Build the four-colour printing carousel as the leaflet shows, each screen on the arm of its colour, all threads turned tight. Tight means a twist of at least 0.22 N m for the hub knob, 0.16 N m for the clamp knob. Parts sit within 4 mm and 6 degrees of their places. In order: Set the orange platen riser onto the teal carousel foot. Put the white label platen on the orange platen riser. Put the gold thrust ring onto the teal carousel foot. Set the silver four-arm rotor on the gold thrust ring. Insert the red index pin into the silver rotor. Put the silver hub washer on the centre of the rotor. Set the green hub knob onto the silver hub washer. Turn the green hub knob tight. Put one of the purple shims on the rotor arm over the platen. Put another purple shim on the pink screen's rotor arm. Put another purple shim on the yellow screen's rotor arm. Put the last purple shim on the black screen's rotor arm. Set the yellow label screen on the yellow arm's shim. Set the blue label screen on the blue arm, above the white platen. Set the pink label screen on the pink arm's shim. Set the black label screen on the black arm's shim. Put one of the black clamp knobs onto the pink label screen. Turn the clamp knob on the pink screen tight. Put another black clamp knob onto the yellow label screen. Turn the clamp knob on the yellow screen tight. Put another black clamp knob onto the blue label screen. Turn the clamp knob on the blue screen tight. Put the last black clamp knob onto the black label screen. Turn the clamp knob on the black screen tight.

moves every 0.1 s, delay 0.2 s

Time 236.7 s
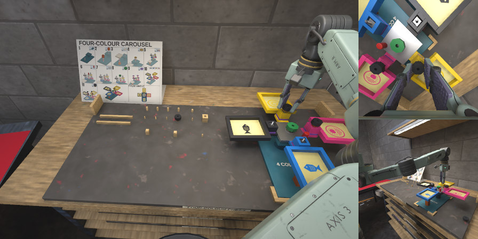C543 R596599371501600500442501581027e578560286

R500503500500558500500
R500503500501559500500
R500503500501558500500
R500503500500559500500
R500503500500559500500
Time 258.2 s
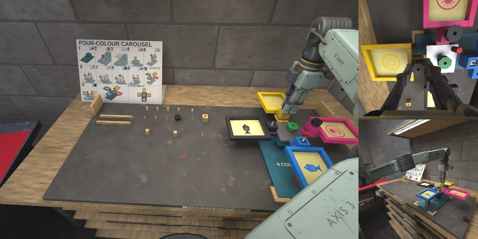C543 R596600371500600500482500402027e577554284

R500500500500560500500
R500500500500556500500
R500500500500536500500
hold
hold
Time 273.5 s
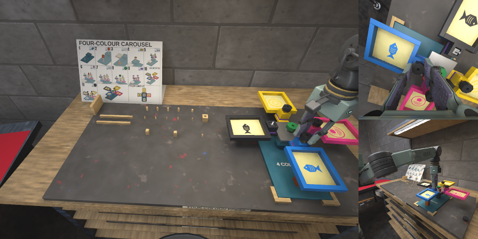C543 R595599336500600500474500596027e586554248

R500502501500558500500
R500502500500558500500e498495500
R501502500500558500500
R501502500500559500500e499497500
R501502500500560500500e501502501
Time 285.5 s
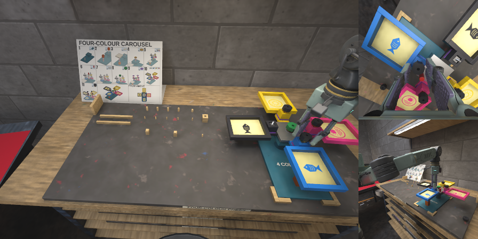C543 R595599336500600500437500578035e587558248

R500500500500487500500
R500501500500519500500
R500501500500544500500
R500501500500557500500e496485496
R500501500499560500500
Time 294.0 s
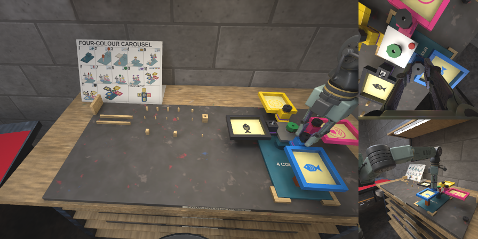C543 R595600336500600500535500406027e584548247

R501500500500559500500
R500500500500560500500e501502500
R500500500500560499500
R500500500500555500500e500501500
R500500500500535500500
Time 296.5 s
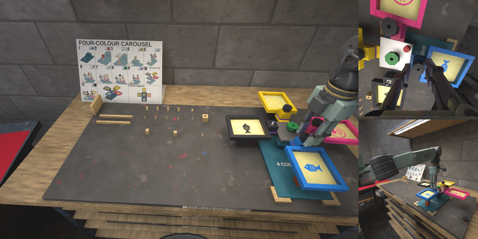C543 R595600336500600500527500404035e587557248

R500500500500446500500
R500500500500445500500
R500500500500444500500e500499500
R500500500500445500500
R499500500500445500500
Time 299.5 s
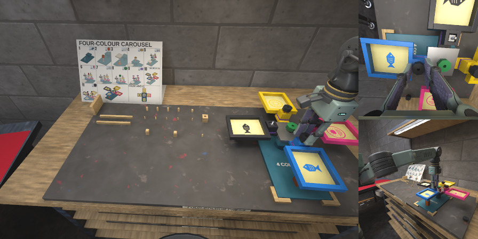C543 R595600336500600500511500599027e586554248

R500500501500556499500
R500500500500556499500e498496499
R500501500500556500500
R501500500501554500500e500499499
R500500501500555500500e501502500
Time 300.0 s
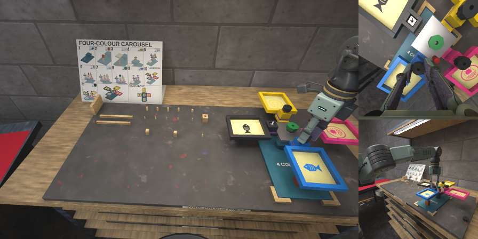C543 R595600336500600500588500548027e584548247

R500500501500556500500
R500500500500555500500e500501500
R500500500500552500500e501503500
R500500500500533500500
R501500500500514500500
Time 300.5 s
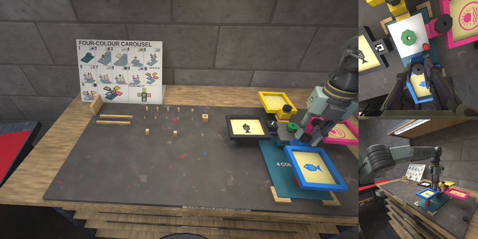C543 R595600336500600500589500454027e584548247

R501500500
hold
R501500500500501500510
R501500500500499500508
R500500500500496500500
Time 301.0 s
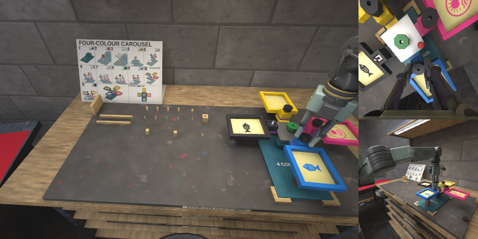C543 R595600336500600500578500438028e584549247

R500500500500491499500
R500500500500488499463
R500500500500490500500
hold
R500500500500507500500
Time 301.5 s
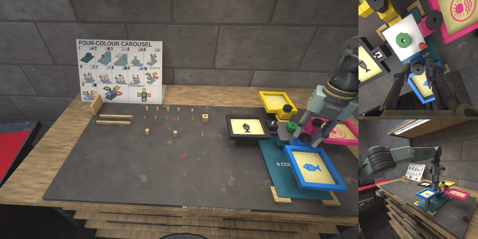C543 R595600336500600500585500448033e584549247

R500500500500515500500
R501500500500513500500
hold
hold
R501500500500509499500
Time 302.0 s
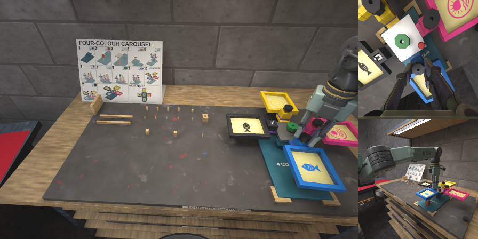C543 R594600336500600500579500438027e584549247

R501500500500514499500
R502500500500512500500
hold
hold
hold
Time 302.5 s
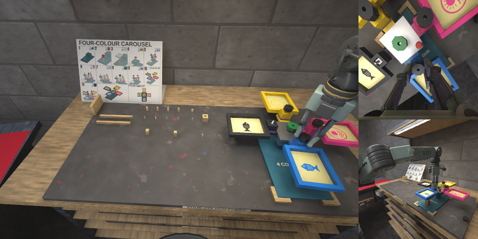C543 R594600336499600500570500429027e584548247

R502500500500508499500
R502500500500514499500
R503500500500512499500
R503500499
hold
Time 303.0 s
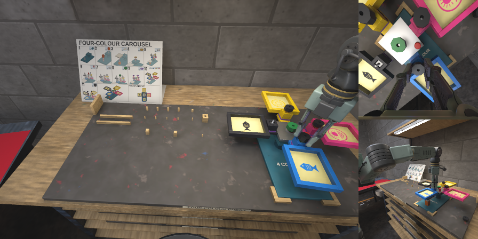C543 R594600336499600500563500423028e584547247

R503500499500503499500
R503500499500503499510
R503500499500503499508
hold
hold
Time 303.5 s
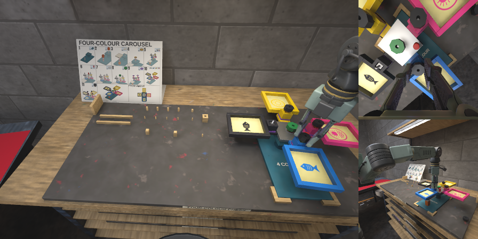C543 R595600336500600500561500421031e584547247

R499498500
R500492500
R502484500e502504502
R513478497500501500500e504509503
R527478494500502500500
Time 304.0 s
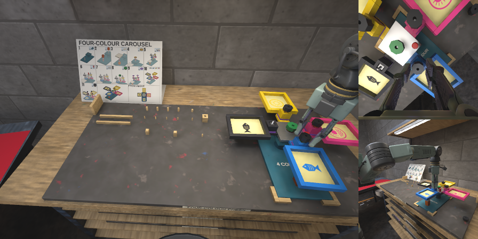C543 R595598336500600500560500420036e583546247

R540485490500503500500
R547494489500504500503
R551504488500504500500
R551509489500504500500
R551512488499504499500
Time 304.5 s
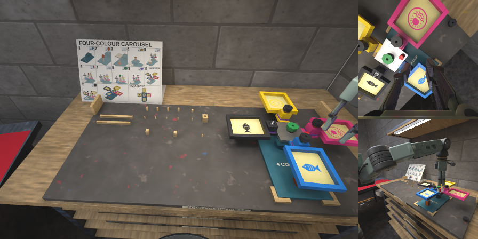C543 R612591332500600500556501417038e584549248

R551512488500504499500
R549514489500504499500
R548517489500504499500
R541527492500504499503
R533538493500504499500
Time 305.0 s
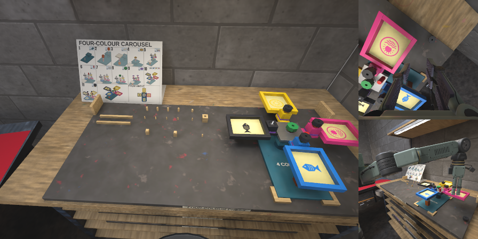C543 R638597326499600500550500413039e586554254

R528545494500504499500
R525546495500503499500
R519541496500503499500
R512534498
R506520500
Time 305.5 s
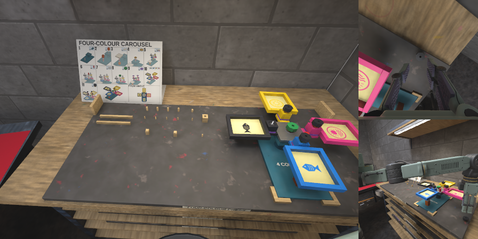C543 R654617322499600500544500410042e587565262

R502507500
hold
R500500500
R500501500
R499508501
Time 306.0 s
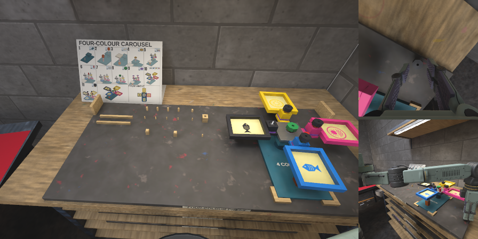C543 R656624322500600500543500410042e588570263

R498516501
R499517501
R500512500
R500506500
hold
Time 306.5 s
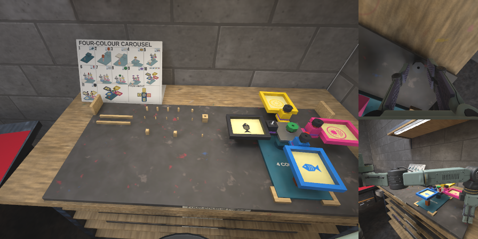C543 R656629322500600500543500410042e588572262

hold
R500500500500500500460
R500500500500500500460
R500500500500500500460
hold
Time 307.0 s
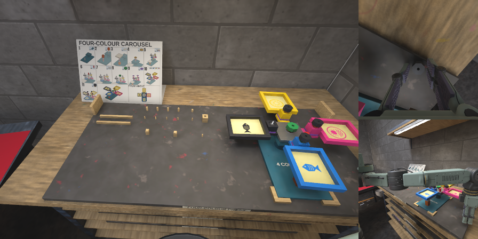C543 R655630322500600500543500410038e589573262

hold
hold
hold
hold
hold
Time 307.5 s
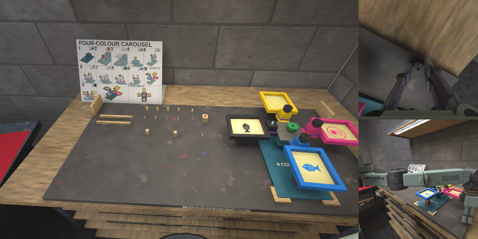C543 R655630322500600500543500410027e589573262

hold
R498489501500499500500
R495476502500496500500
R488462505500483500500
R481455508500471500500
R476450510500463500500
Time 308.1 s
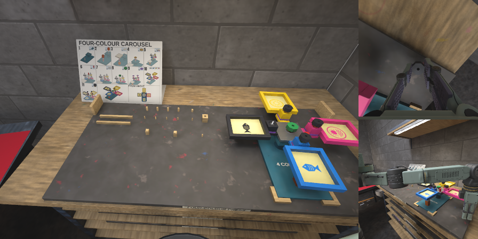C543 R654624323500600500547500412027e588570261

R474450510500462500500
R471453512500462501500
R467458514500462501500
R460469517499462501500
R452478520499461500500
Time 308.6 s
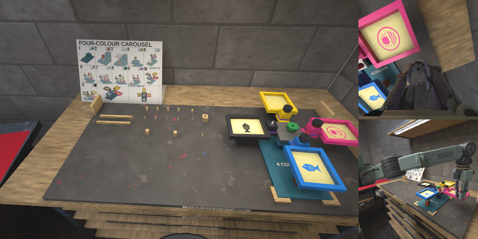C543 R641599328500600500591500459027e586558259

R449485521500462501500
R448486522500462501500
R449490521500463501500
R446494523500461501500
R446498523500461501500
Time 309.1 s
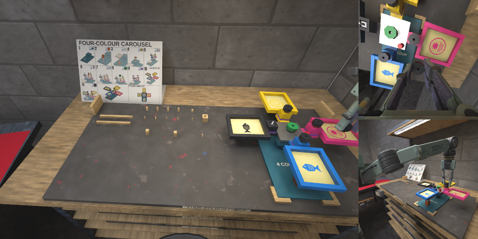C543 R616589339501600500597499525027e584552257

R447500522500462501500
R447504522500462501500
R450508521500464501500
R458514518500469501500
R470518513500476500500
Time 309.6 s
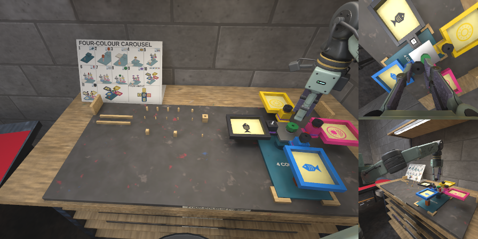C543 R589589350500600500558500581027e584552262

R485514506500487500500
R495505502
hold
R500500500
R500501501
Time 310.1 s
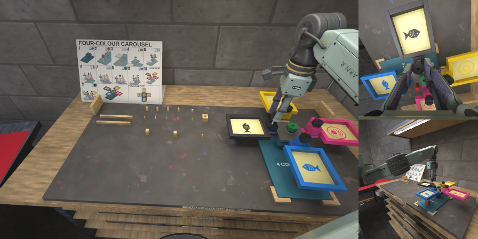C543 R578594354500600500533500594027e584555267

R501503502
R502506502
R501509501
R500510500
R500509499
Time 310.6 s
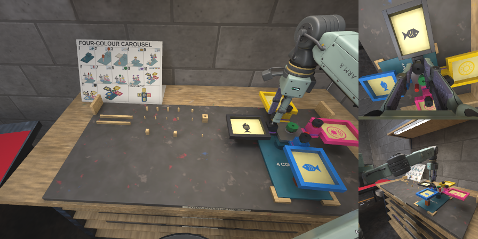C543 R578596355500600500533500594027e584556268

R501507498
R500504498
R500503498500500501500
hold
hold
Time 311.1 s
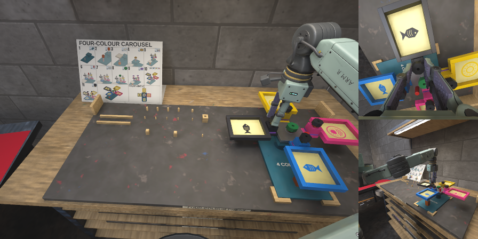C543 R578599355501600500533500594027e585558267

hold
R501503500500522501500
R501503500500544501500
R501503500500555500500
R500503500500556500500
R501503500500558500500
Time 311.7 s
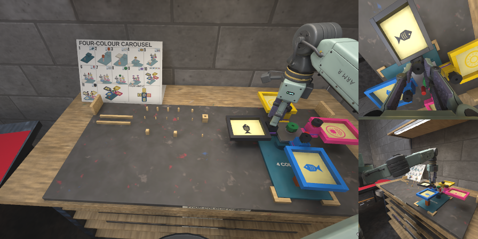C543 R578599355500600500559500581027e584556266

R501502500500557501500
R501502500500557501500
R501503500500558500500
R501503499500556500500
R501503499500556500500e499497499
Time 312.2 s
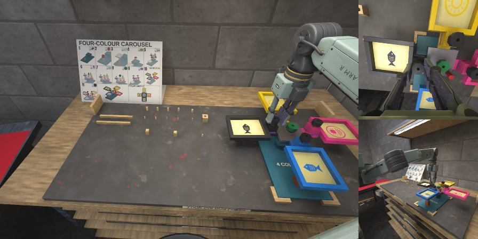C543 R578599355500600500600500495027e583551265

R501502500500558501500e501503500
R501502500499558501500
R501503500499557500500e500500500
R501503499500556500500e502503500
R501502499500556500500
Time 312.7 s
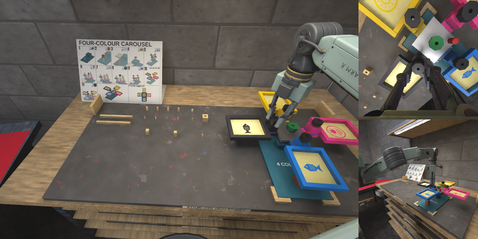C543 R578599355500600500550500413027e581548265

R501502500500557500500e501502500
R501502500499557500500
R501502500499558500500e498497500
R501502499500557500500
R501502499500554500500
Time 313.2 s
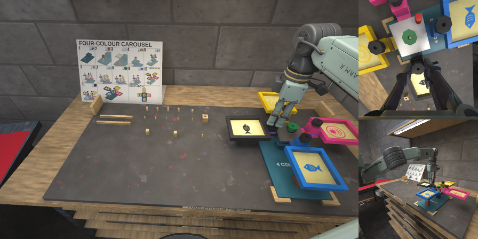C543 R578599355500600500456500410027e582548265

R501502499500536500500
R501502500499515500500
hold
hold
R501502499500498500510
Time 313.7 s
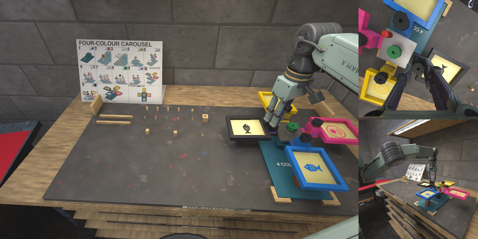C543 R578599355500600500408500461027e580543264

R501502499500493500508
R501502500500475500500
R499500500500455500500
R499500500499443500500
R500500500499441500500
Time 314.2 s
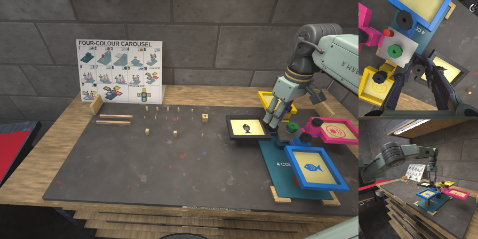C543 R579599354500600500414500448035e580544264

R500501500500440500500
R500500500500440500500
R500500500500442500500
R500500501500440500500e505516504
R500501500500441500500
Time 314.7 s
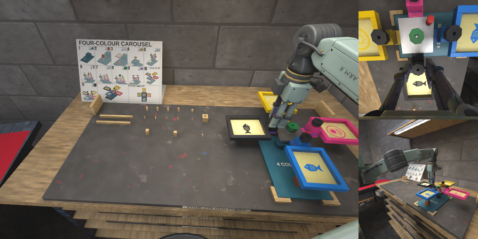C543 R579599354500600500500500400035e583551265

R500500500500442500500
R500500500500442500500
R500500500500440500500
R500500500500441500500e499497500
R500500500500441500500
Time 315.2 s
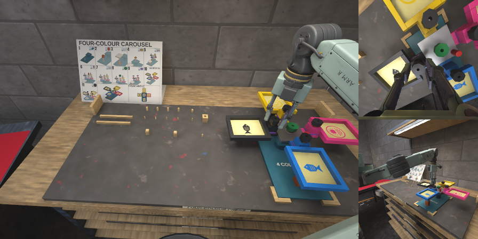C543 R579600354500600500587500450035e585558266

R500500500500440500500
R500501500500440500500e500500501
R500500500500441500500e499494499
R500499499500441500500
R500500500500441500500
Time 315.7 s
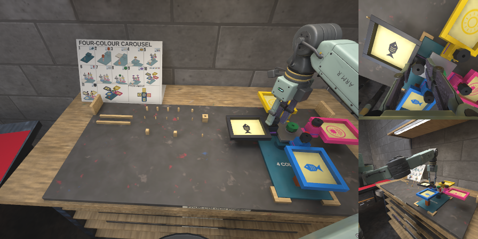C543 R578600354500600500587500550035e585559266

R500501501500441500500e499498500
R500500500500441500500
R500499499500441500500
R500500500500441500500e501503501
R500501501500441500500e498492500
